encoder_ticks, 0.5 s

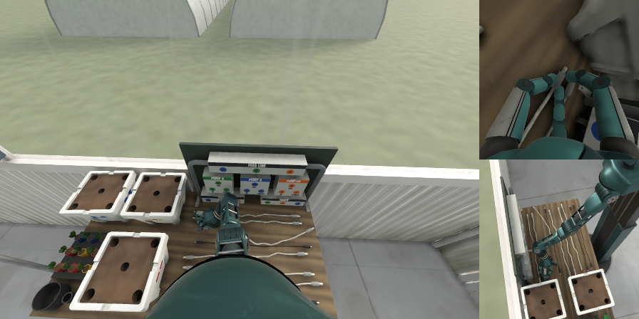R joints -1 26 39 35 -90 -28, 491 167 781, 31 69 -66, 92 -6 38, 17, tips 0 -11 154, 19 11 152, -15 9 153. Torso joints 758. Base. Camera 108 -8 1652, 67 -7 -74, -10 -100 0
2041,2346,2488,2441,1024,1729,17,0,-11,154,19,11,152,-15,9,153,758,0,0,2048

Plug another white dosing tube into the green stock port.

2067,2210,2811,2501,936,1934,2,0,3,147,19,11,152,0,-1,145,759,0,0,2048
